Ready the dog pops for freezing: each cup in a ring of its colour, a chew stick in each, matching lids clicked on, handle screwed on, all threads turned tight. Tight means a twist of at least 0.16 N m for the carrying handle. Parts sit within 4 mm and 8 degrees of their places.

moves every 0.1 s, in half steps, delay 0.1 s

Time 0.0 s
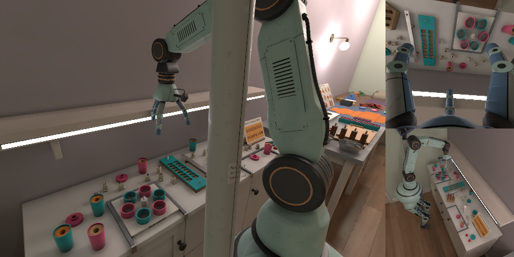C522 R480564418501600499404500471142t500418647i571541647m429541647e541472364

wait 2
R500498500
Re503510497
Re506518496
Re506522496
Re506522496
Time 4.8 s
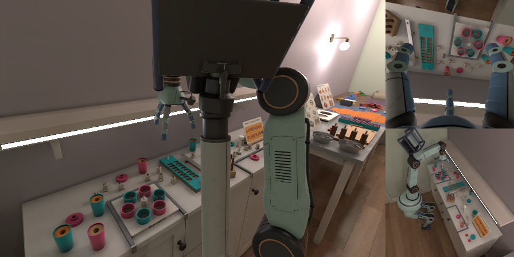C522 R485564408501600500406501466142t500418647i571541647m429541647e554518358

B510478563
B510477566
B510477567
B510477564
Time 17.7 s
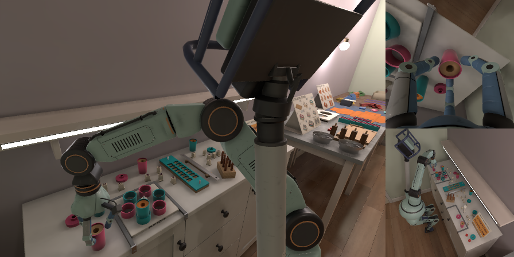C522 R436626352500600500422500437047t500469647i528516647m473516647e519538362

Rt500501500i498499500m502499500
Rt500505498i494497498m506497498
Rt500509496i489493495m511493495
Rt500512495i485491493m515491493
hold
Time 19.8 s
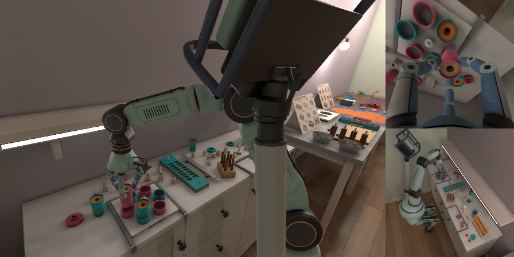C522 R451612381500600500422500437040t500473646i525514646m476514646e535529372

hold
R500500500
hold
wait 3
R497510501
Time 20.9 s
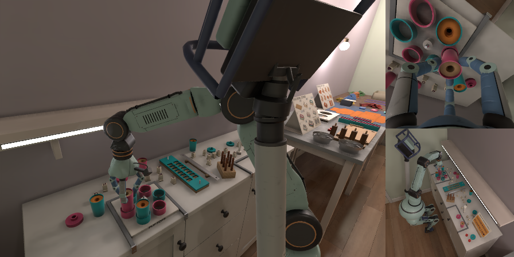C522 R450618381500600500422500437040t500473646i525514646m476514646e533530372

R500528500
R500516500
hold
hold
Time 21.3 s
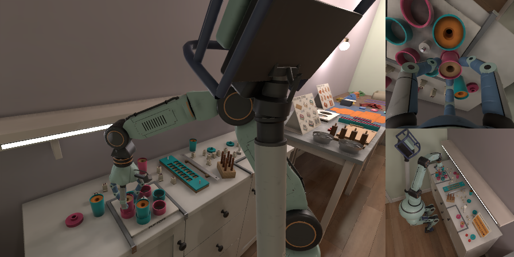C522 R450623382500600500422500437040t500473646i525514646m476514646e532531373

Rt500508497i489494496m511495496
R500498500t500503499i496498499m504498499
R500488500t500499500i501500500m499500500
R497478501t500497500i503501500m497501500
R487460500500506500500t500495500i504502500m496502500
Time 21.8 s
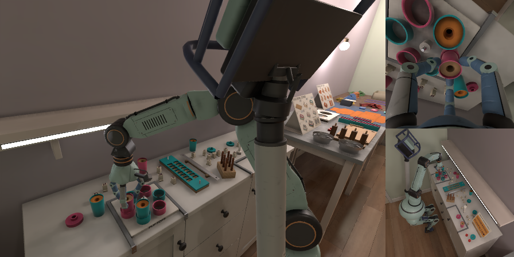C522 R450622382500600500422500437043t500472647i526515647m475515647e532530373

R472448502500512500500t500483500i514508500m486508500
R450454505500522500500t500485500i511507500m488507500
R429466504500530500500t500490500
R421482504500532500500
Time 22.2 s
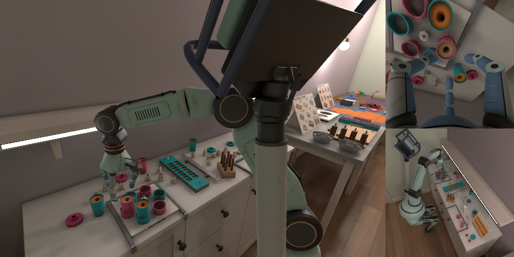C522 R442612382500600500415500448070t500456647i537521647m463521647e529532372

R423498505500532500500
R434516504500528500500
R446530504499522502500
R468532502499514502500
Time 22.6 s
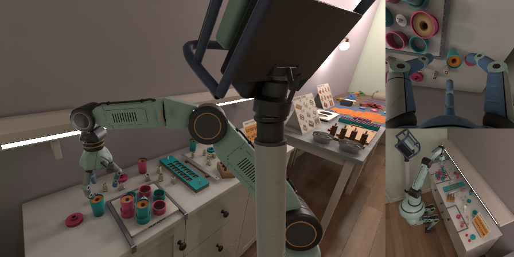C522 R427613383501600500405501468073t500456647i539522647m461522647e514544372

R487524502
R497512501
R500504500
hold
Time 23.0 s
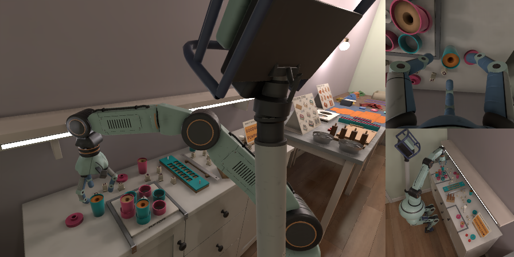C522 R424617384500600500404500472073t500456647i539522647m461522647e510549372

hold
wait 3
R499514497t500505500i496497500m505498500
R497528497
R497532497t500505500i496498500m505498500
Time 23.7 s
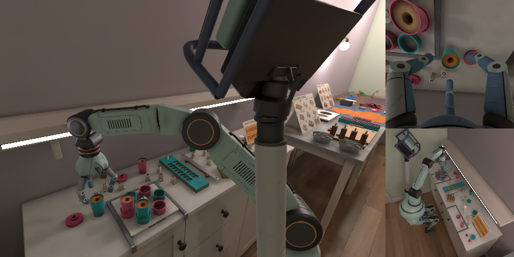C522 R424618383500600500404500472072t500456647i538522647m462522647e510549372

R498530499t500505500i495498500m504497500
R500528500t500505500i495498500m504497500
R500520500t500505500i495497500m504497500
R500510500t500505500i495497500m505497500
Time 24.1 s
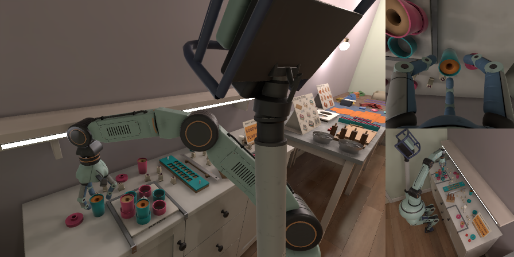C522 R423625383500600500404500472059t500463647i533519647m468519647e509550372

Rt500505500i495497500m505497500
Rt500505500i495497500m505497500
Rt500505500i495497500m505497500
Rt500505500i495497500m505497500
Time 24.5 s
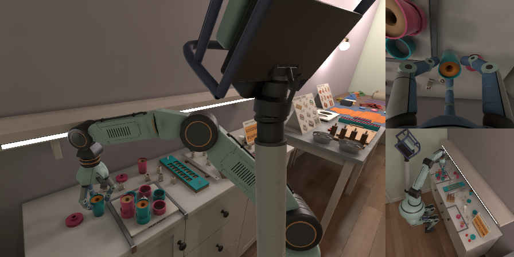C522 R423626383500600500404500472046t500469647i527516647m473515647e509550372

Rt500501500i498499500m501500500
Rt500504499i494497498m506497498
Rt500508496i489494495m511494495
Rt500512495i485491493m515491493
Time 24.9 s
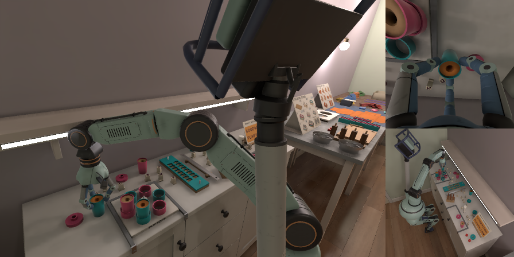C522 R423626383500600500404500472042t500471647i525515647m475515647e509550372

Ri486492494
R500490500
R500480500m513492495
R500468500
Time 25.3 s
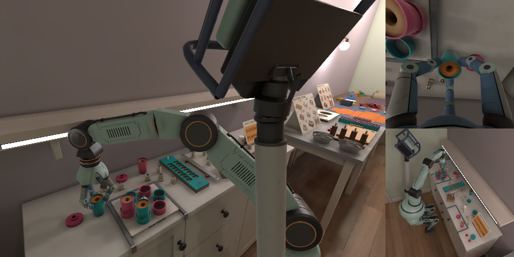C522 R423626383500600500404500472040t500472646i524514646m476514646e509550372

R502458501500502500500
R515448507500508500500
R531442516500514500500
R550446529500522500500
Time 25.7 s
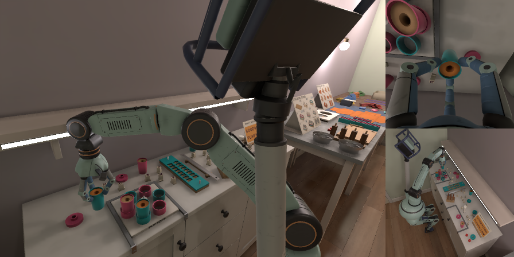C522 R424617383500600500403500474040t500472646i524514646m476514646e510548372

R564460537500528500500
R571476542500532500500
R569492539501532498500
R560510534501528498500
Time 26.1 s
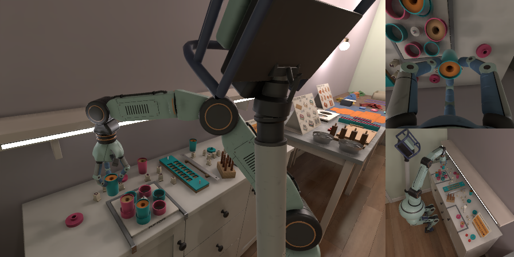C522 R437608391499600500400499494040t500472646i524514646m476514646e523537375

R546522526500520500500
R528526517500512500500
R510522507501506498500
R502514501
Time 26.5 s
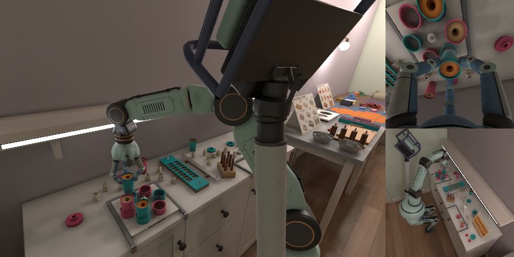C522 R448612397500600500401500510040t500472646i524514646m476514646e531532377

hold
Rm513491494
hold
hold
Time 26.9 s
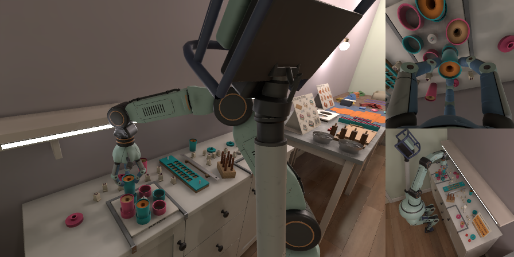C522 R448614397500600501401500511040t500472646i524514646m476514646e530532377

hold
hold
R499510502499500502500
R499524502
R497530501
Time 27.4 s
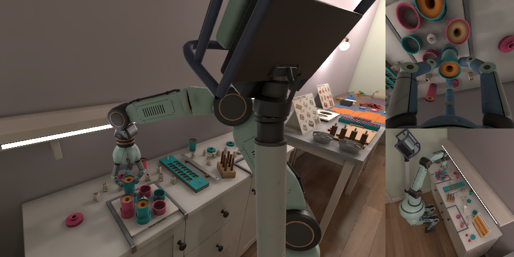C522 R448615397500600500401500511039t500472646i524514646m476514646e530532377

R498532499
R500532500
R500526500
R500514500
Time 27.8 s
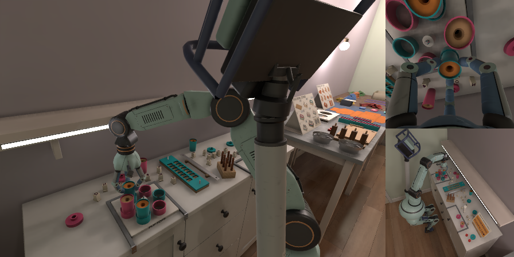C522 R447622397500600500401500511039t500472646i524514646m476514646e529534377

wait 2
Rt500505499i493497498m506495498
R500498500t500499500i499500500m501500500
R500488500t500498500i502501500m498501500
R504476501t500496500i504502500m497502500
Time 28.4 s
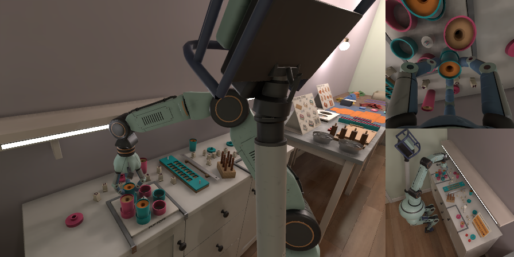C522 R448623397500600500401500511041t500471646i525514647m475514647e529534378

R514458509t500490500i509505500m491505500
R530444518t500486500i513507500m487507500
R552446534i510506500
R574452545m494504500
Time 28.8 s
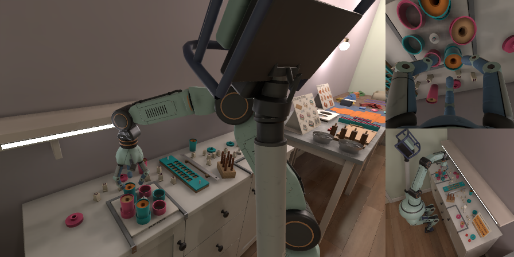C522 R451615399499600500401499511059t500462647i532519647m468518647e533531377

R586460553
R588470554
R587478555
R589480556
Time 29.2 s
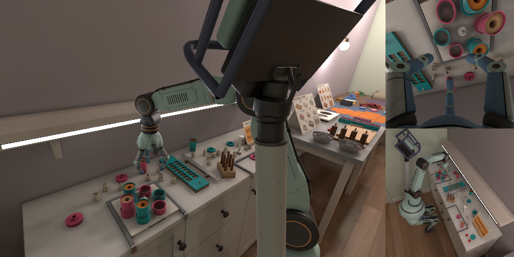C522 R468606410499600500401499511072t500456646i538522647m462522647e547524377

R589482556
R589486556
R589490556
R589492556
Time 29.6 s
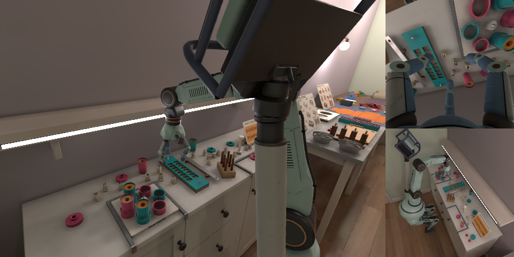C522 R488602422499600500401499511072t500456646i538522647m462522647e559520374

R591492557
R589494556
R589496556
R588496558
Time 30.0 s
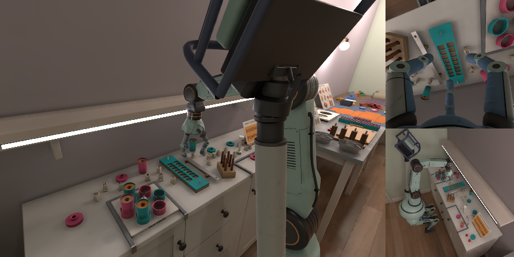C522 R508600435498600499401498511072t500456646i538522647m462522647e564518371

R590498559501500496500
R590498559
R591500557
R591502557
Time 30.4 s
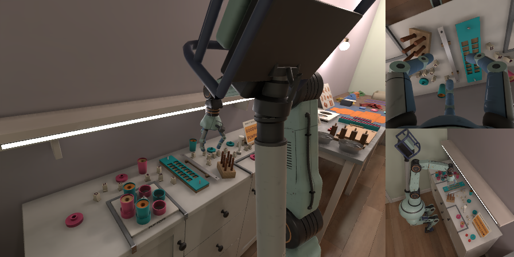C522 R528600447499600499401499511072t500456646i538522647m462522647e565518371

R590502559
R588502558
R590504559
R588506558
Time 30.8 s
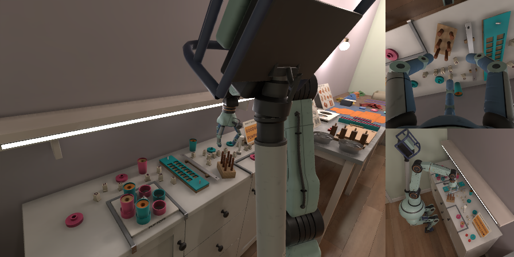C522 R548600460499600499401499511072t500456646i538522647m462522647e564519376

R592508559
R593508557
R593508557
R589510556
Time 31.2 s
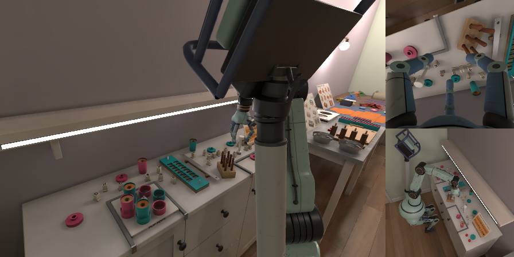C522 R568601472499600499401499511072t500456646i538522647m462522647e566523387

R590510559
R590512559501500496500
R591514557
R589514556
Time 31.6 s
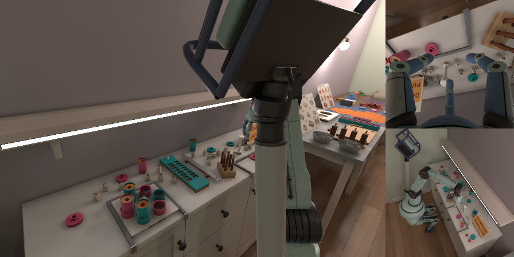C522 R588603485499600499401500511072t500456646i538522647m462522647e572528400

R589518556
R587520555
R587524555
R584528552
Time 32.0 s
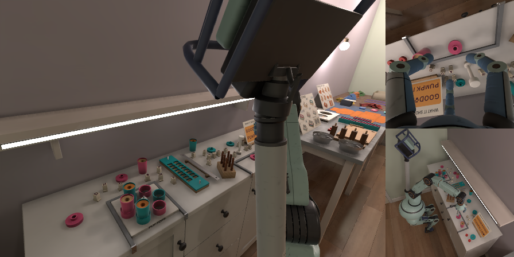C522 R607607497500600499401500511072t500456646i538522647m462522647e582538414

R575532547
R561534539
R538534525
R519528512
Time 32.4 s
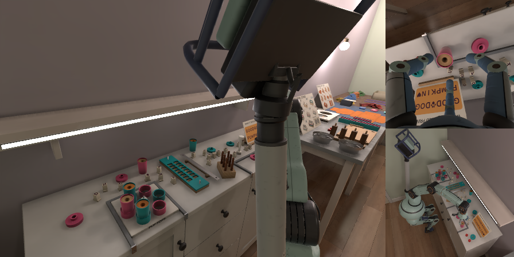C522 R624614507500600499401500511072t500456646i538522647m462522647e594552426

R505514504
hold
R500500500
hold
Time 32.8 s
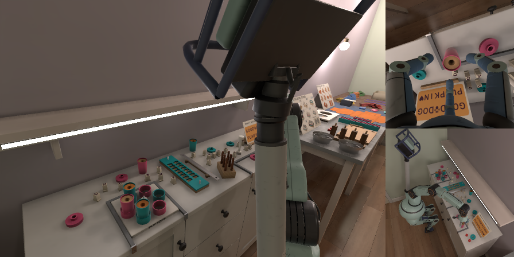C522 R626617509500600500401500511072t500456646i538522647m462522647e595554428

R500500500
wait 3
R495512503t500505500i496497500m504497500
R491526503
R491532503i496498500m504497500
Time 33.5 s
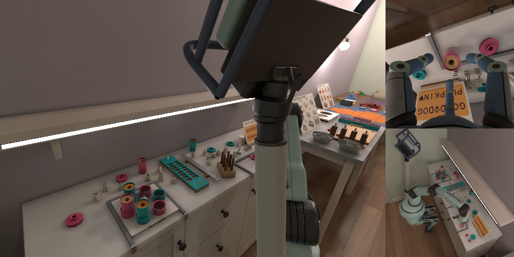C522 R626618509500600500401500511071t500457646i538522647m462522647e595554428

R495528503t500505500i495498500m505497500
R497524501t500505500i495498500m505498500
R497520501i496497500m505498500
Rt500505500i496497500m505497500
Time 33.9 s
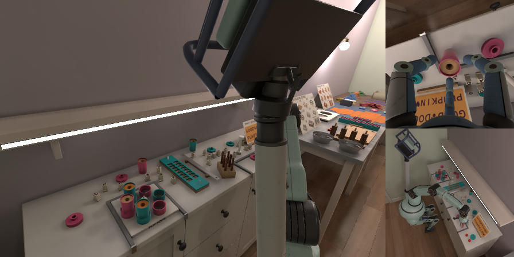C522 R625624510500600500401500511058t500463646i532519647m468518647e594555428

R500502500t500505500i496497500m505497500
Ri495498500m505497500
Rt500504500i495498500m505497500
Rt500504500i495498500m505497500
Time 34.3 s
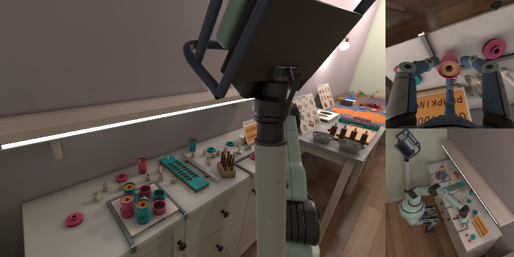C522 R624626510500600500401500511046t500469646i527516647m474515647e594555429

Rt500504500i496497500m505497500
Rt500501500i499499499m502499499
Rt500505498i493496497m507496497
Rt500509497i488493495m512493495
